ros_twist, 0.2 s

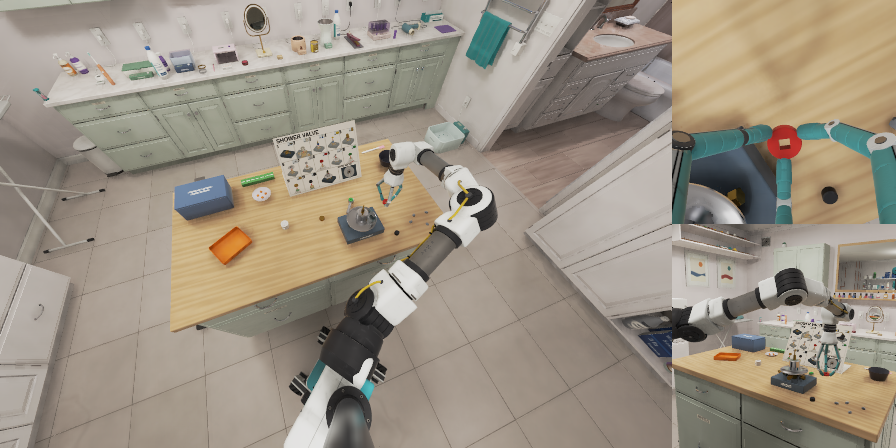R 194 -766 964, 1 1 -100, -99 13 0, 28, tips 0 -20 199, 18 11 199, -19 11 199. Base. Head -59 58. Camera 55 -72 1837, 27 -45 -85, -85 -52 0

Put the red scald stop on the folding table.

twist: {linear: {x: -0.005, y: -0.014, z: -0.141}, angular: {x: -0.02, y: 0.02, z: -0.39}}
gripper: {position: 0.014}
thumb: {thumb_x: 0.000, thumb_y: 0.000, thumb_z: 0.000}
index: {index_x: 0.000, index_y: 0.000, index_z: 0.000}
middle: {middle_x: 0.000, middle_y: 0.000, middle_z: 0.000}
cmd_vel: {linear: {x: 0.000, y: 0.000}, angular: {z: 0.00}}
head: {pan: 0.00, tilt: 0.00}
